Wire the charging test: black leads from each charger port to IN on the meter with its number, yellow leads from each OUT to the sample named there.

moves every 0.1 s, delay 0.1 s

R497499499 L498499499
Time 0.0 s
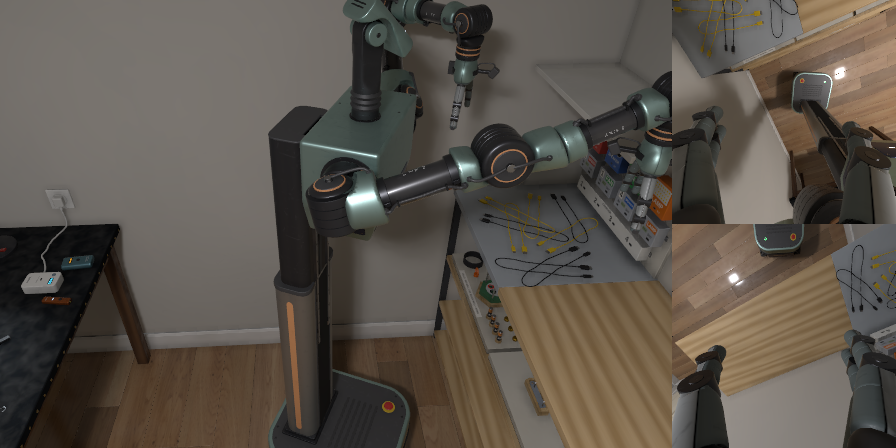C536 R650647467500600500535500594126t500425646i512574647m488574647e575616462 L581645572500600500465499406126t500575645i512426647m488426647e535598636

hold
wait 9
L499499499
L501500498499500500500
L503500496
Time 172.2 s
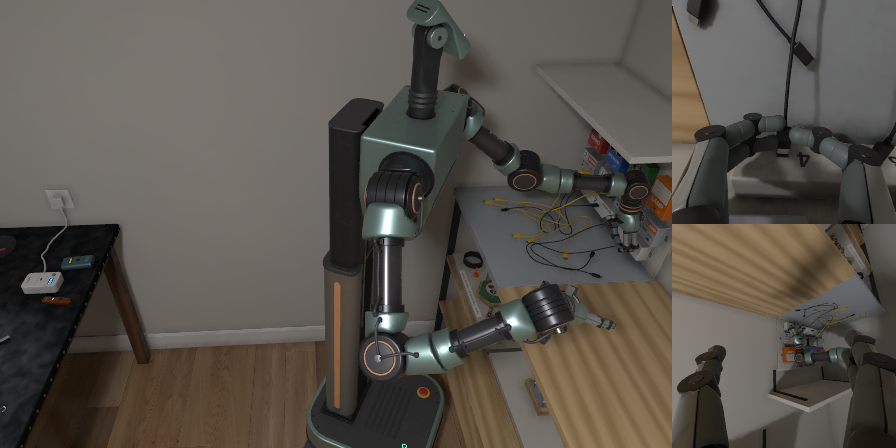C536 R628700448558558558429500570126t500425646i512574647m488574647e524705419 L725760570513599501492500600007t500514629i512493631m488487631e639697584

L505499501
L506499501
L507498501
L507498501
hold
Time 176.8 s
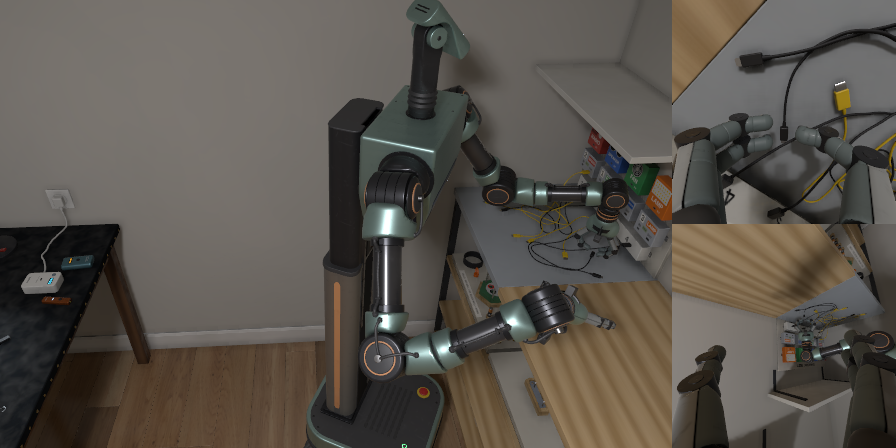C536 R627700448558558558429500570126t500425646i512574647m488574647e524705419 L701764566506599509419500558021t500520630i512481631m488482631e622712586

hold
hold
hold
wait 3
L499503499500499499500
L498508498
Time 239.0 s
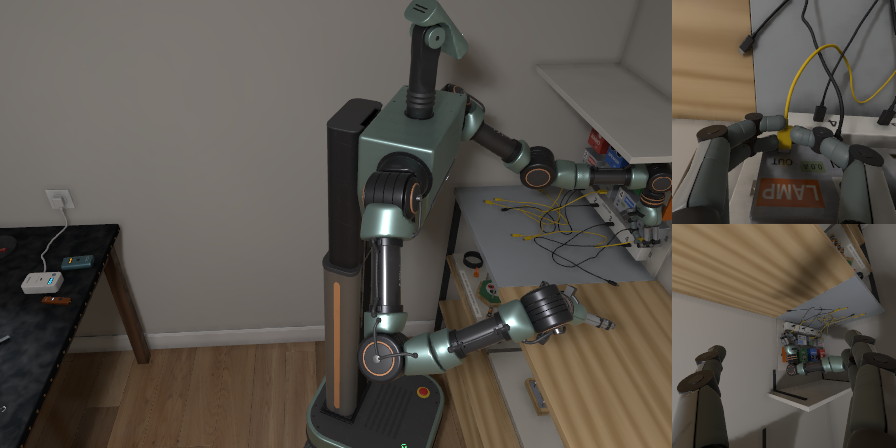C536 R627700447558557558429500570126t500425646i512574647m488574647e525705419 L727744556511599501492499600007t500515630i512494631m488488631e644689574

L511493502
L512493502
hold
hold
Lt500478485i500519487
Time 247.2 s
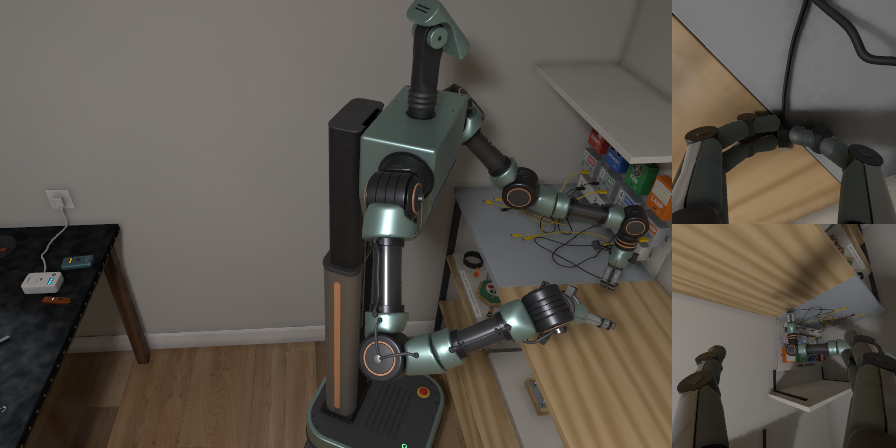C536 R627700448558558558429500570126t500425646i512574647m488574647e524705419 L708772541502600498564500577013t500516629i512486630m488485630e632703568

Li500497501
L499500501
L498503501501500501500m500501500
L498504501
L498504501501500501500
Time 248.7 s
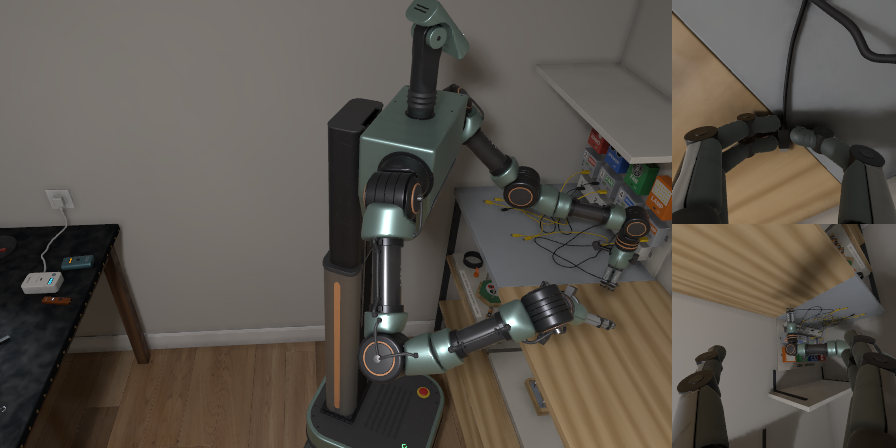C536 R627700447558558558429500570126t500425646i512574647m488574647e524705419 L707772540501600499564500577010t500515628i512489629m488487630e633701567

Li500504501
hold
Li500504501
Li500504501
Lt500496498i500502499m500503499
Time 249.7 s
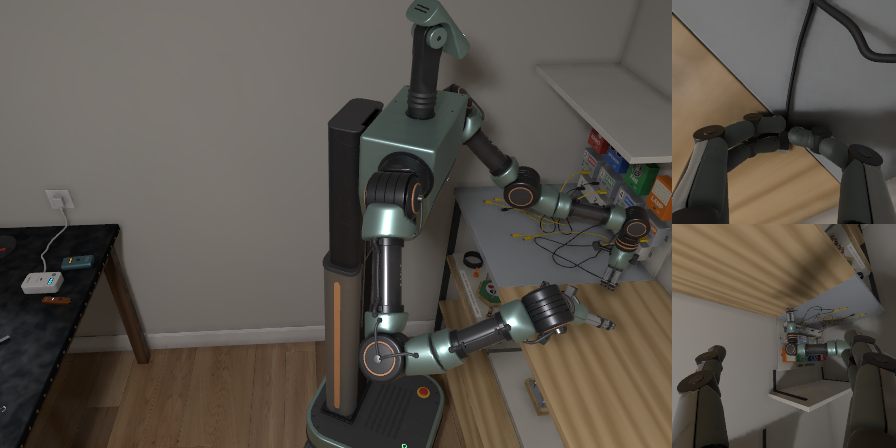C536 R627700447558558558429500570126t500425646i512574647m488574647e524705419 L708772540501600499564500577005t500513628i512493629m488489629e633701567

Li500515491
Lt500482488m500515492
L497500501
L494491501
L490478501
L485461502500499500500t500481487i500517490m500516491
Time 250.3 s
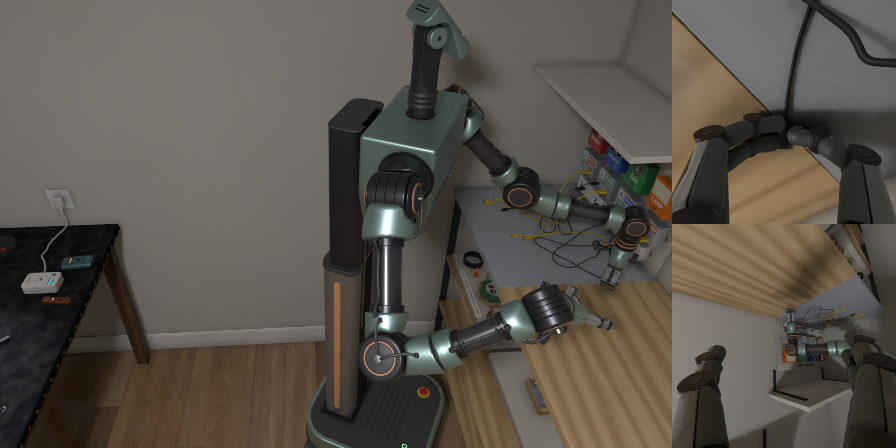C536 R628700448558558558429500570126t500425646i512574647m488574647e524705419 L706768540501600500564500577004t500512629i512493630m488489630e630704568

L481452506499497500500
L481453521499492499500
L483457538499486498500
L488468553499482498500
L493476561498480498500
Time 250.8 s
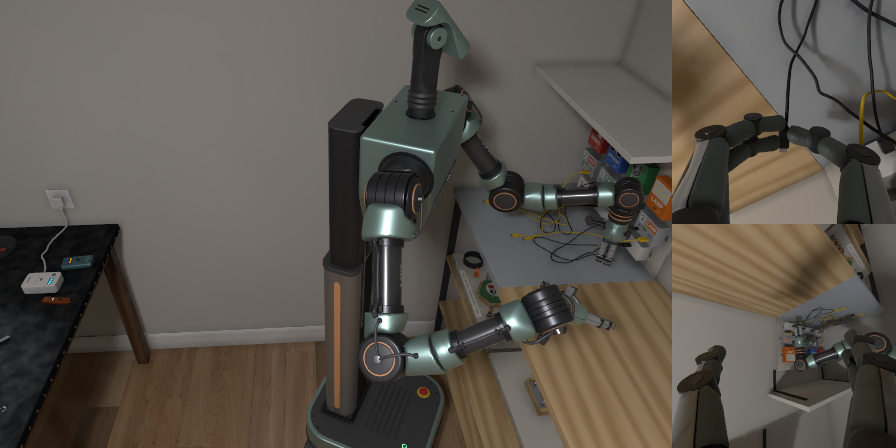C536 R627700447558558558429500570126t500425646i512574647m488574647e524705419 L698748551504600498553499585004t500512629i512493631m488489630e624711582

L500483563498479498500t500480485m500516490
L508485563499477498500
L518487561499477497500
L525490558499478497500
L530493556500481497500
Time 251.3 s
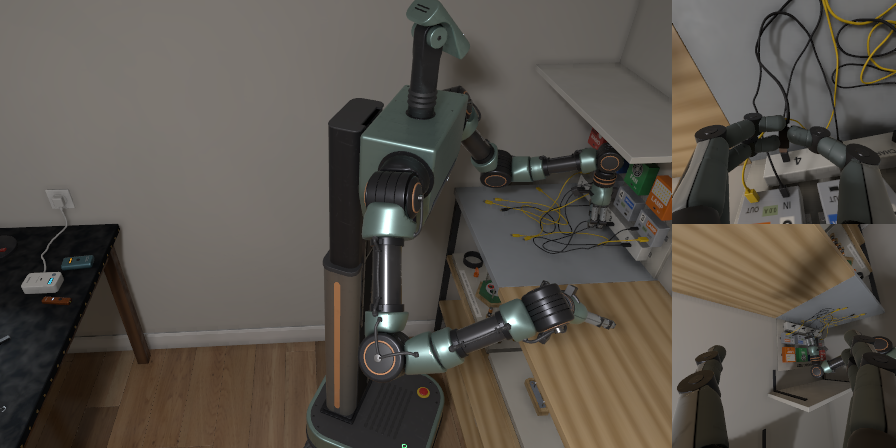C536 R627700448558558558429500570126t500425646i512574647m488574647e524705419 L702740582509600498517500599004t500512629i512493631m488489630e626704610

L533496552500483497500
L533503538500488498500
L531510523500492498500
L525512509
L517510502
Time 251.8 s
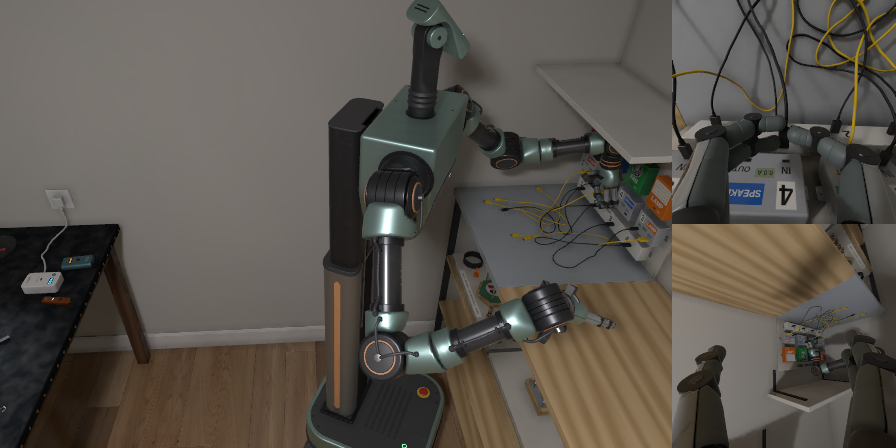C536 R628700448558558558429500570126t500425646i512574647m488574647e524705419 L719742602512599500493501600004t500512629i512493631m488489630e634695611

L508505499
hold
hold
hold
hold
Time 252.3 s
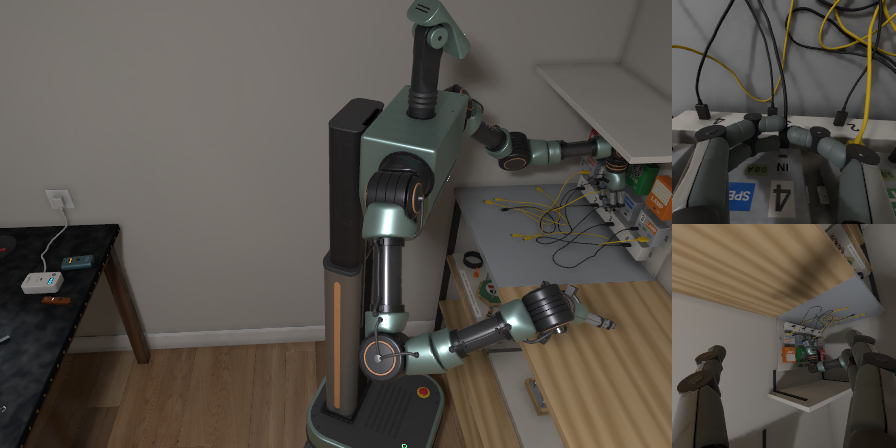C536 R627700448558558558429500570126t500425646i512574647m488574647e524705419 L722744602513599501493500600004t500512629i512493631m488489630e636695608

hold
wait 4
L498499501
L498498501
hold
hold
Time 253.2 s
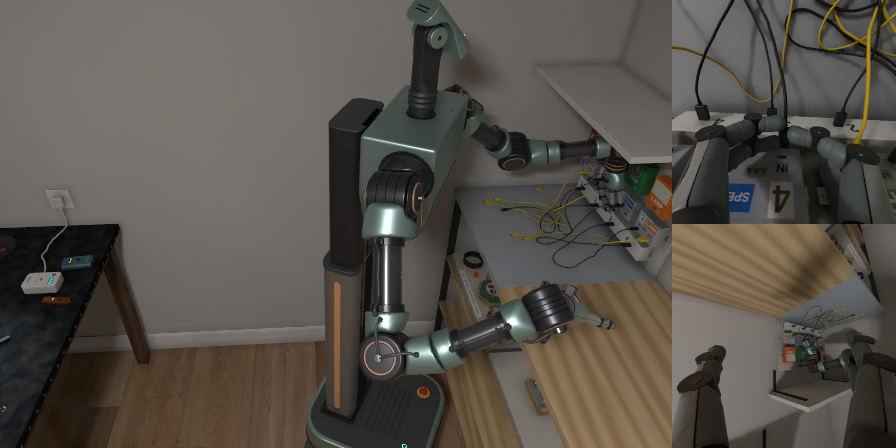C536 R627700448558558558429500570126t500425646i512574647m488574647e524705419 L722744602513599501493500600004t500512629i512493631m488489630e635695609

L499499500
L501499500
L503500500
L504499500500499500500
L503499500
L504498500
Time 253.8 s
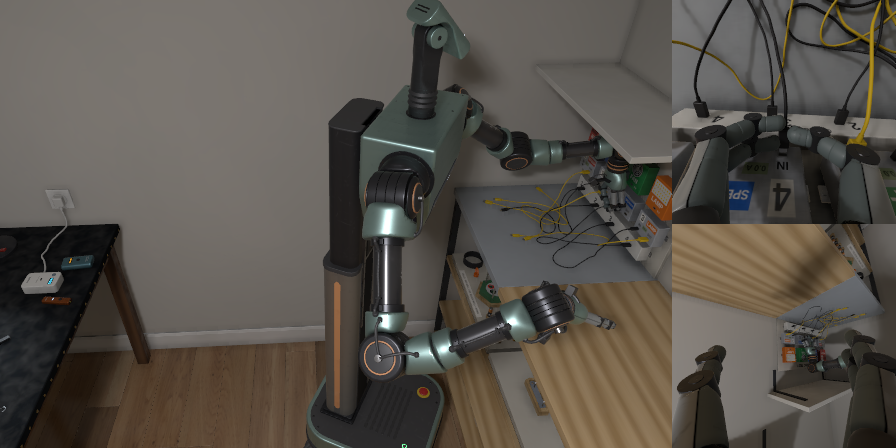C536 R628700448558558558429500570126t500425646i512574647m488574647e524705419 L724744602513599501493500600004t500512629i512493631m488489630e637694607

L504499501
L504499501
L505498500
L505498500
hold
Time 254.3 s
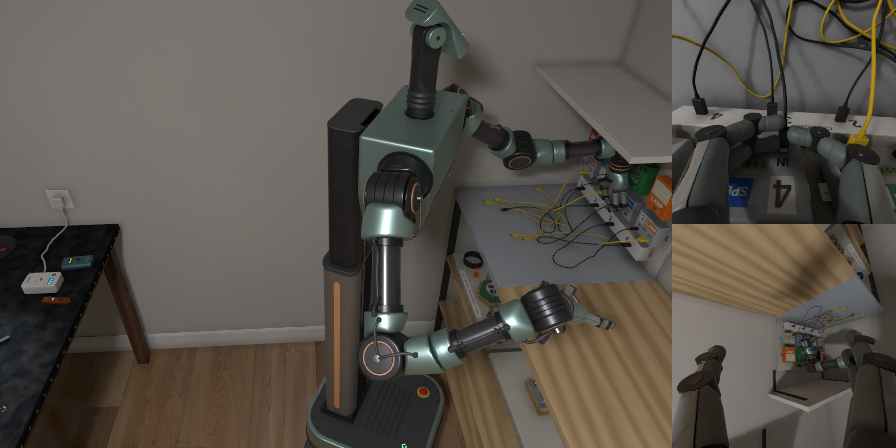C536 R627700448558558558429500570126t500425646i512574647m488574647e524705419 L725744603512599501492500600004t500512629i512493631m488489630e639692605

hold
L505497501
L506496501
L507495501
L507494501i500518487m500517490
L507494501
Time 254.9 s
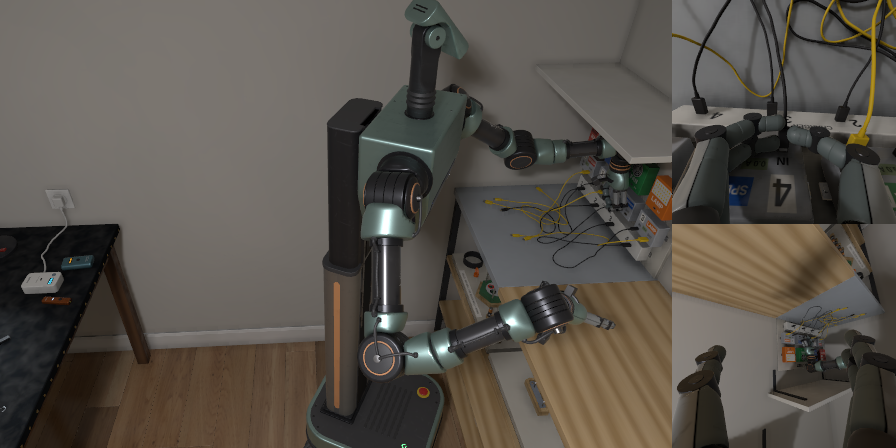C536 R627700448558558558429500570126t500425646i512574647m488574647e525705419 L725744603512599501492500600004t500512629i512493632m488489630e639692605

hold
hold
hold
hold
L506496501
L507495501
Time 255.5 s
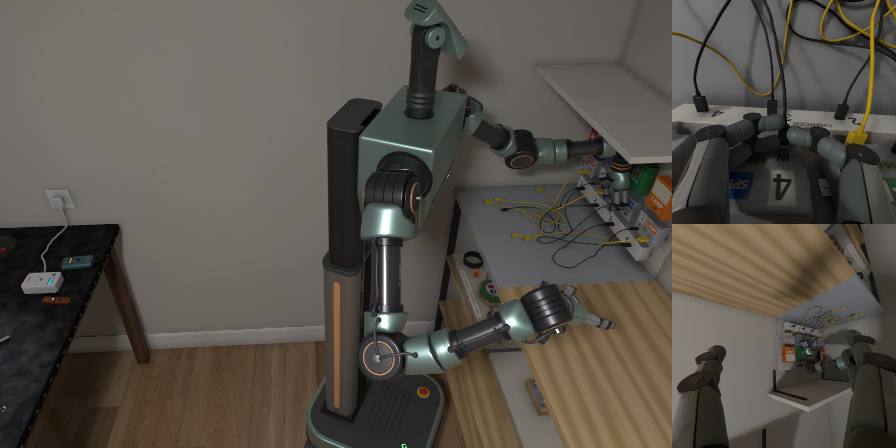C536 R627700448558558558429500570126t500425646i512574647m488574647e525705419 L725743603512599501492500600004t500512629i512492632m488489631e640691605

L508494501
L509493501
hold
hold
hold
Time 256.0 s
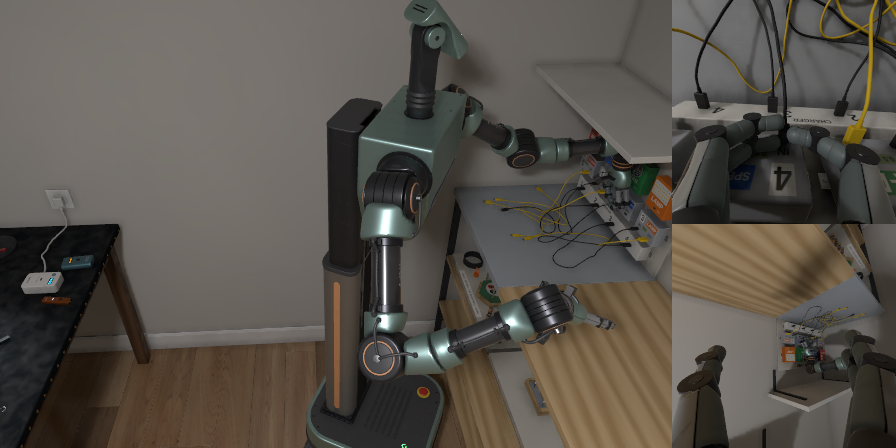C536 R627700447558558558429500570126t500425646i512574647m488574647e525705420 L726742603512599501493500600004t500512629i512492632m488489631e641690604

hold
L506497501
L507497501
hold
hold
L504497500
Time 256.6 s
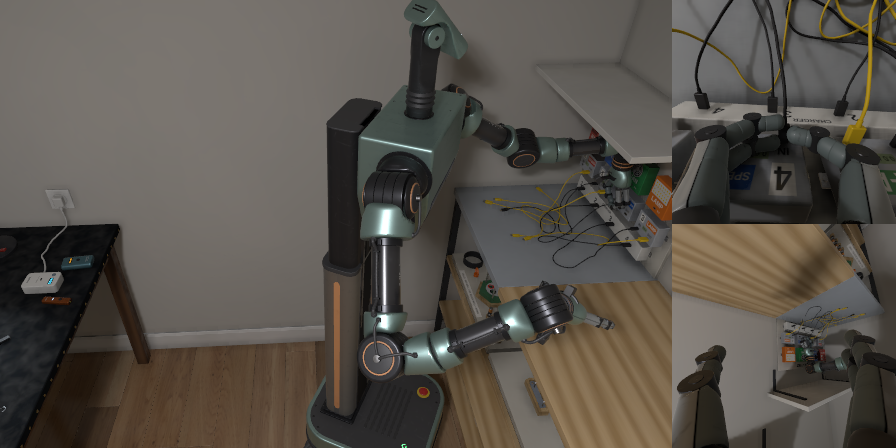C536 R627700447558557558429500570126t500425646i512574647m488574647e525705419 L726742603512599501493500600004t500512629i512492632m488489631e641690604

L502497500i500519487
L501497500t500486490i500513491m500512493
Lt500497497i500500496m500502497
Lt500505499i500492498m500495499
Lt500507500i500490499m500494500
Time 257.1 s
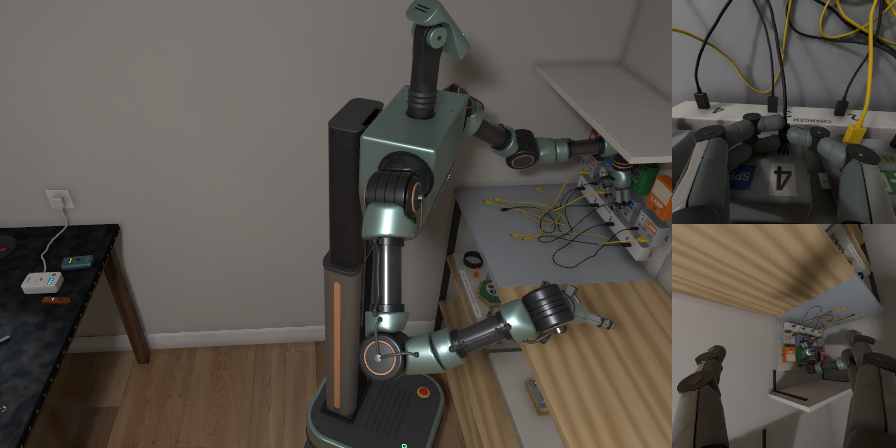C536 R627700448558558558429500570126t500425646i512574647m488574647e525705419 L726742603512599501493500600005t500512628i512491630m488488630e640691605

L501497500t500507501i500490500m500493500
Lt500503501i500493501m500493501
Li500498500
L499496498i500501500m500494501
L491491497
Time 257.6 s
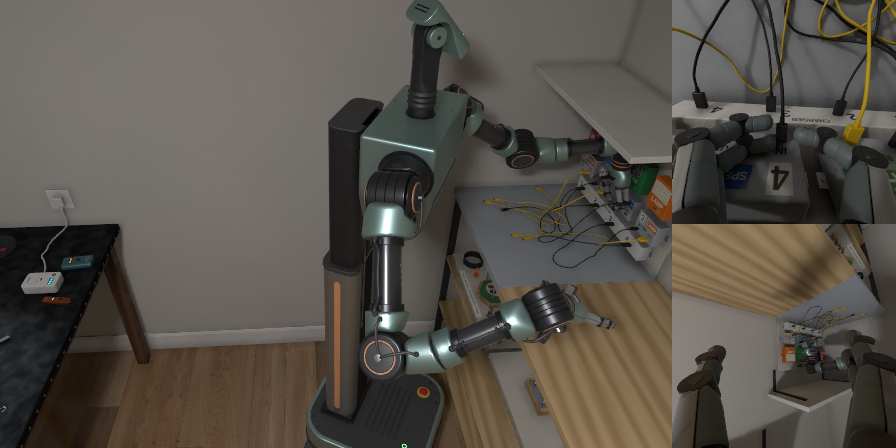C536 R627700448558558558429500570126t500425646i512574647m488574647e525705419 L726742603513599501493500600019t500518629i512482630m488483630e640691605

L480487497500498500500m500495501
L467486494500489501500m500500501
L459488491499478502500m500503500
L459495486499468502500
L463502483498461503500
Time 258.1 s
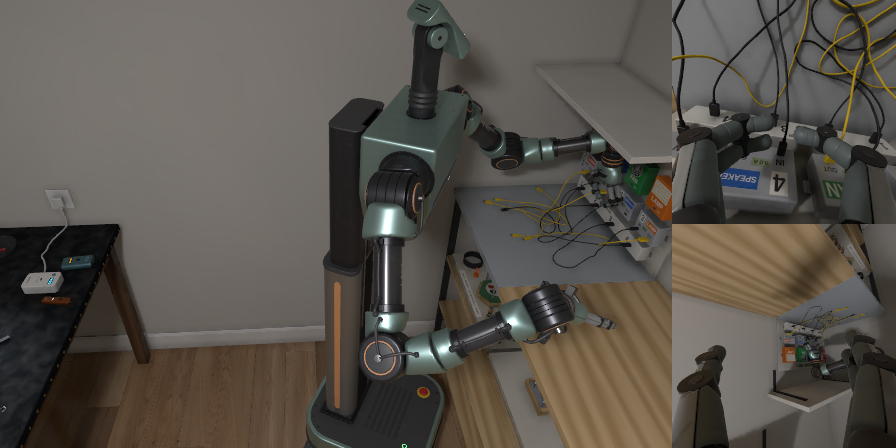C536 R627700448558558558429500570126t500425646i512574647m488574647e524705419 L711737599511599504466500594019t500518630i512483630m488482631e630698614

L469507481498459503500
L473509482497458503500
L475509484497457503500
L477508485497458502500
L477508485497458501500
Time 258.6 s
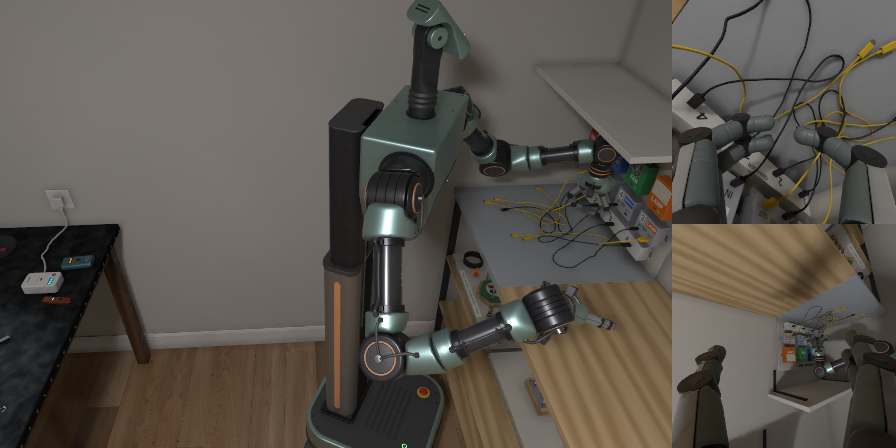C536 R628700448558558558429500570126t500425646i512574647m488574647e524705419 L697741590503600505411500546018t500518630i512483630m488483631e623705613

L477508486497458501500
L477508486496457501500
L478508486496458500500
L478508486497458499500
L478507487497458499500
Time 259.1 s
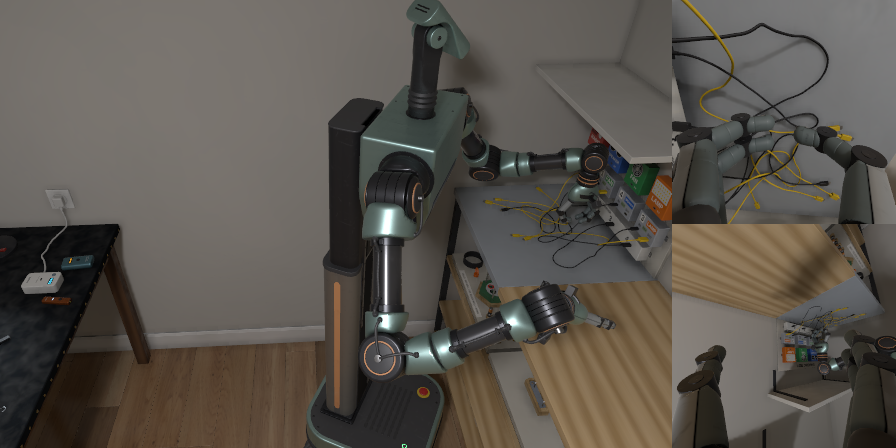C536 R627700448558558558429500570126t500425646i512574647m488574647e524705419 L686746582501600500404501473018t500518630i512483630m488483631e616709614

L477507486497457499500
L476508485497457498500
L476509485497458497500
L475509484498458497500
L473509483498458498500
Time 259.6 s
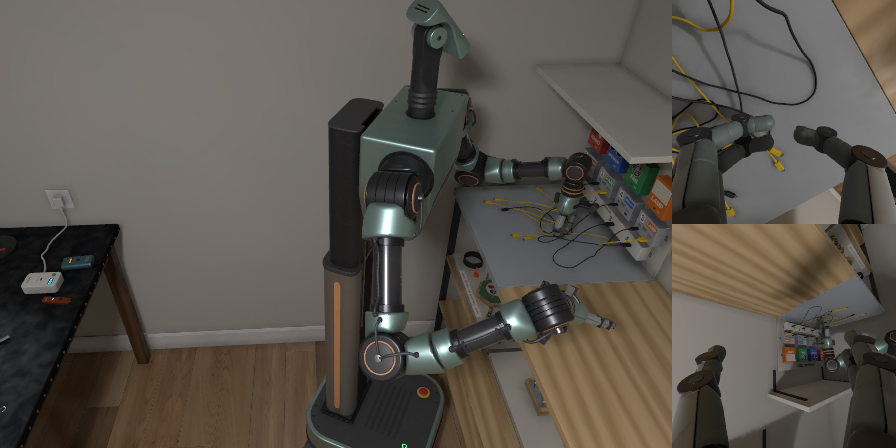C536 R627700448558558558429500570126t500425646i512574647m488574647e524705419 L674751574506600498448501414018t500518630i512483630m488483631e605715614

L471510481499458498500
L473510482499463497500
L475509484500470497500
L480507487500478498500
L484505490500485499500
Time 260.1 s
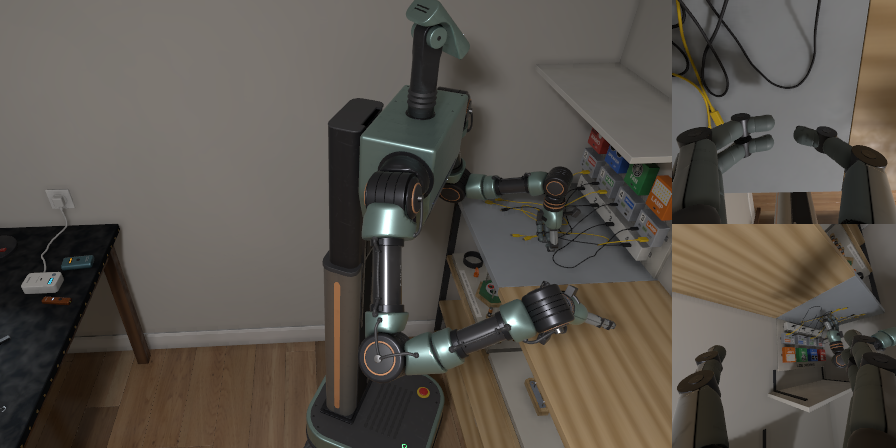C536 R627700448558558558429500570126t500425646i512574647m488574647e525705419 L661756565510599502505501400018t500518630i512483630m488483631e591723602

L491503495500492500500
hold
hold
hold
hold
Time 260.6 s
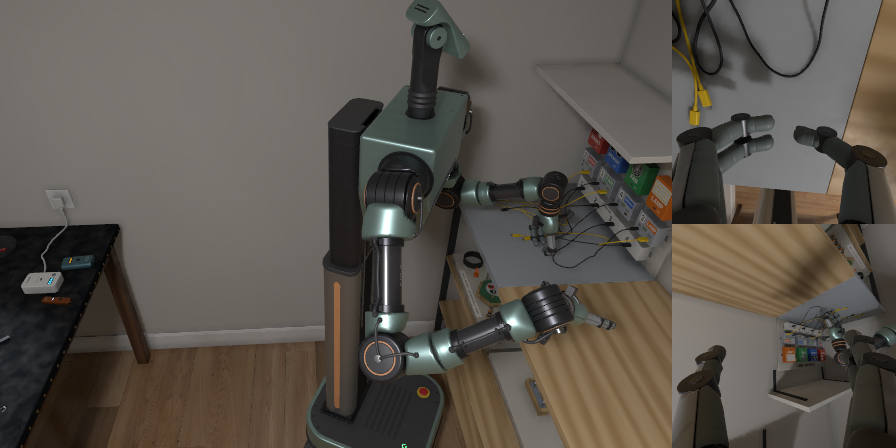C536 R627700448558558558429500570126t500425646i512574647m488574647e525705419 L659757564510599503513501401018t500518630i512483630m488483631e588725599

hold
B499504503
B497514513
B494529527
B490543541
B487554551
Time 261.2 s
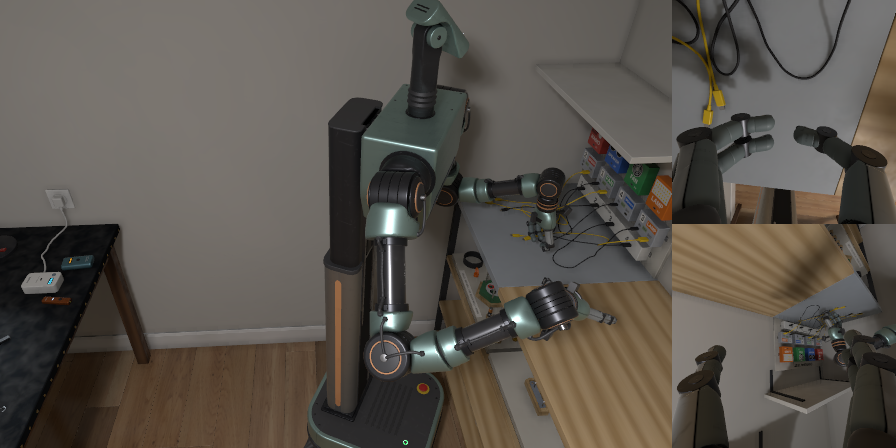C536 R633700458555557561426500567126t500425646i512574647m488574647e535705429 L659756576510599504517502402018t500518630i512483630m488483631e586724614

B486558554
B486558553
B487553550
B490541540
B493528528
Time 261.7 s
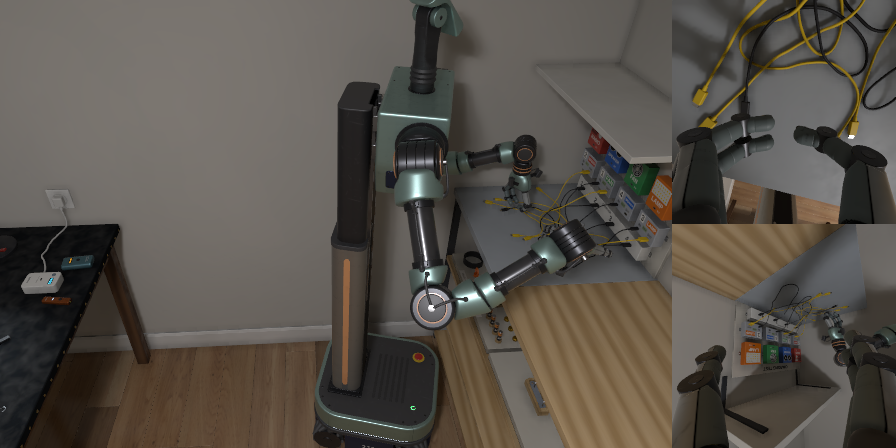C536 R649700510543558569415500552126t500425646i512574647m488574647e557705459 L653757630509599504535501406018t500518630i512483630m488483631e575725649

B497513514
hold
hold
hold
hold
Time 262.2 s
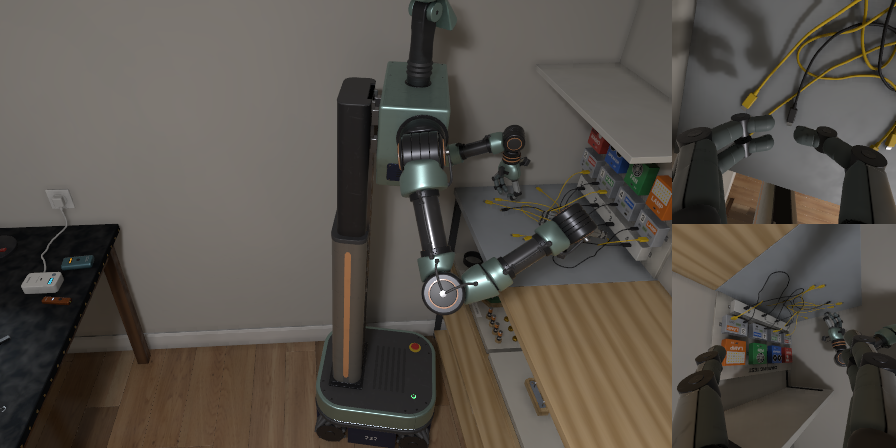C536 R652700516540558571413500549126t500425646i512574647m488574647e560705462 L651756637509599505539501408018t500518630i512483630m488483631e573725653

hold
hold
hold
hold
hold
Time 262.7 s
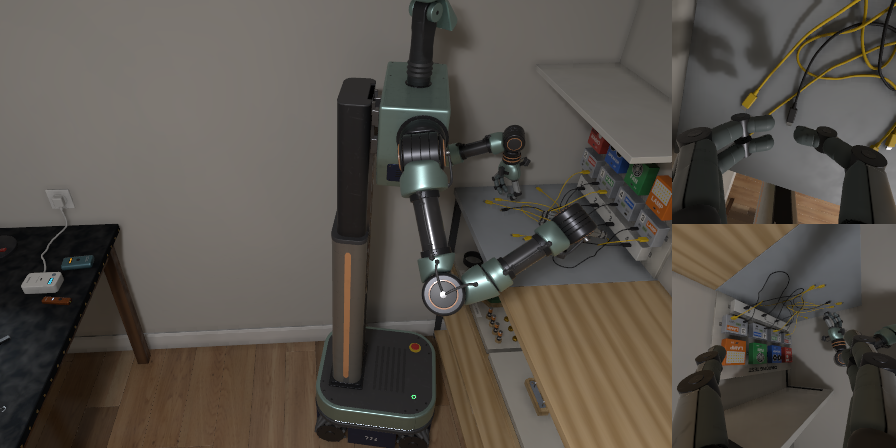C536 R651700518540558571413500549126t500425646i512574647m488574647e560705463 L651757638509599505539501408018t500518630i512483630m488483631e573725653

hold
L502502499499504500500
L506506496499509501500
L508510495499512501500
L506512496499513501500
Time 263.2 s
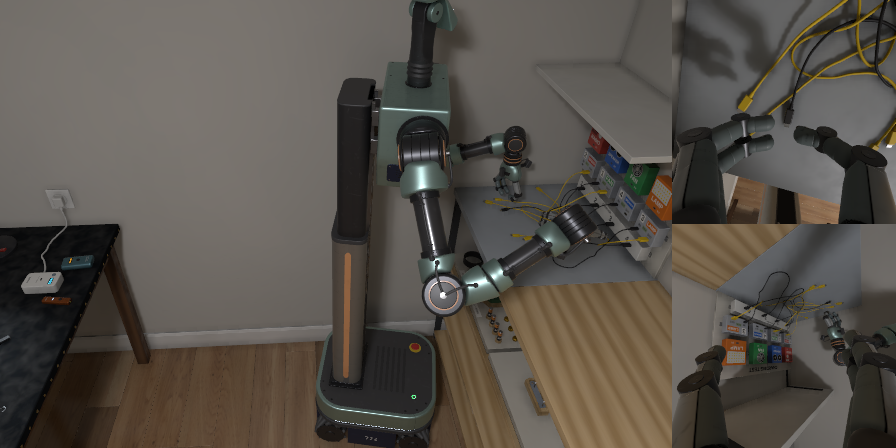C536 R651700517540558571413500549126t500425646i512574647m488574647e560705462 L653758637508600503531501405018t500518630i512483630m488483631e574725651

L503512498499509501500
L501510499
L499506500
hold
hold
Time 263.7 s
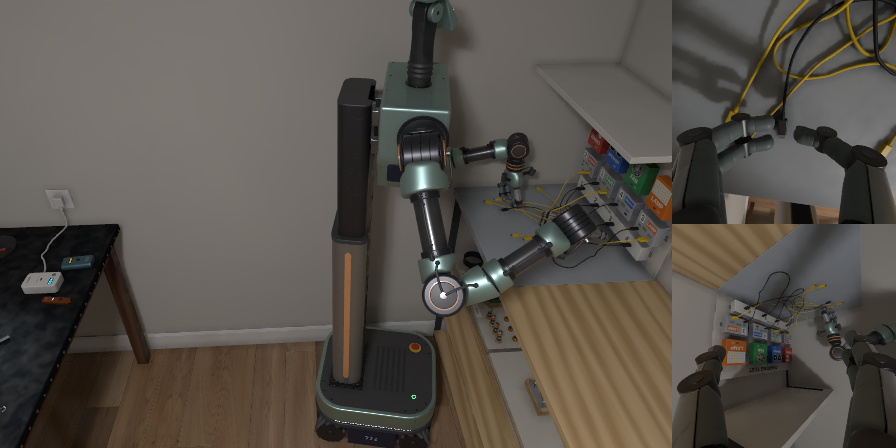C536 R651700517540558571413500549126t500425646i512574647m488574647e560705462 L654763636507600502521500402018t500518630i512483630m488483631e574725650

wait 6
L500500501
hold
hold
hold
L498505500500505501500t500499499m500501500
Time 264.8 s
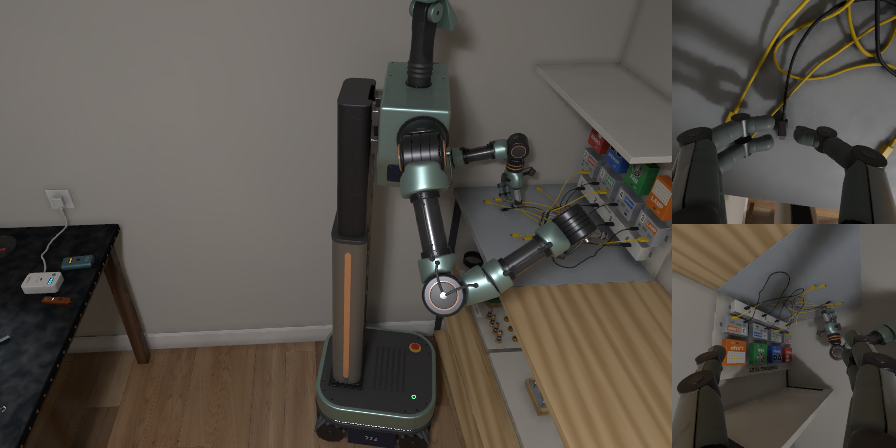C536 R651700517540558571413500549126t500425646i512574647m488574647e560705462 L654764636508600502521500402018t500518630i512483630m488483631e574725650

L498512500500510503500t500495498i500503499m500504499
L498516500499511504500t500498499i500501500m500502499
L499515500499509503500t500495498i500505498m500504498
L499511501t500502502i500500501m500499501
L499507500m500499501
